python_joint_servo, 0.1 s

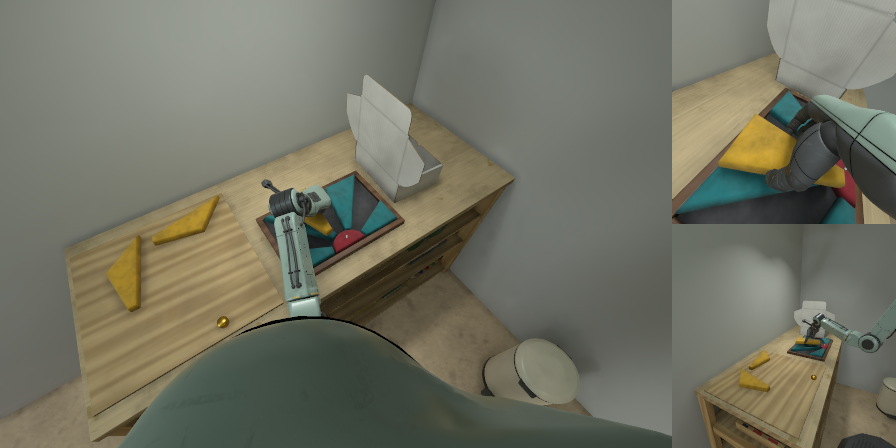R joints 3 17 92 -24 -75 67, 711 -88 86, 30 16 -94, 44 -90 -1, 46, tips 20 12 149, 19 101 150, 8 53 76, -13 51 68. Torso joints 747. Base. Camera 100 -19 857, 56 -15 -82, -27 -96 0
arm.servo_j([0.046, 0.297, 1.599, -0.414, -1.308, 1.169])
arm.gripper.move(0.046)
arm.move_thumb(0.020, 0.012, 0.149)
arm.move_index(0.019, 0.101, 0.150)
arm.move_middle(0.008, 0.053, 0.076)
arm.move_ring(-0.013, 0.051, 0.068)
torso.move(0.747)
base.move(0.000, 0.000, 0.000)

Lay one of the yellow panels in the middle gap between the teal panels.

arm.servo_j([0.092, 0.361, 1.489, -0.458, -1.287, 1.239])
arm.gripper.move(0.031)
arm.move_thumb(0.021, 0.026, 0.148)
arm.move_index(0.020, 0.088, 0.149)
